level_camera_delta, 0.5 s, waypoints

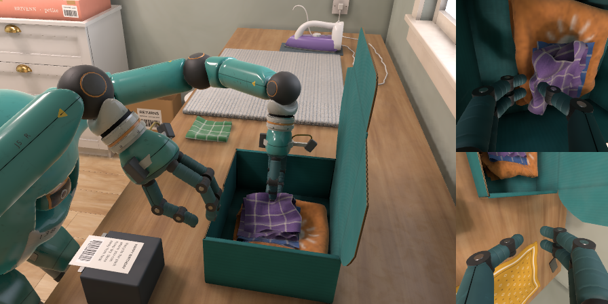R -44 391 462, 62 77 -14, 75 -64 -16, 24, tips 0 -21 145, 12 20 147, -12 20 147. L 102 556 727, -7 96 -28, -19 -29 -94, 15, tips 0 17 145, 12 -16 147, -12 -16 147. Base. Camera 1382, 0 53 85, 100 0 0

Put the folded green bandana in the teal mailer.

R500500500500500500501t500500500i500500500m500500500 L503486519532500494499t500500500i500500500m500500500 B500500500
